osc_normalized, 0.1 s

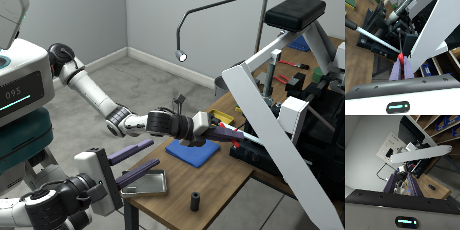R 645 25 1084, 11 99 -7, 47 -11 -88, 36. L 706 359 959, 58 74 -34, 55 -5 83, 10. Camera 1056 -463 1632, -48 67 -57, 80 60 4

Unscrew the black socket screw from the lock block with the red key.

[0.000, -0.001, 0.000, 0.000, 0.000, 0.000, 0.44, 0.022, 0.009, -0.001, 0.001, -0.005, 0.042, 1.00]
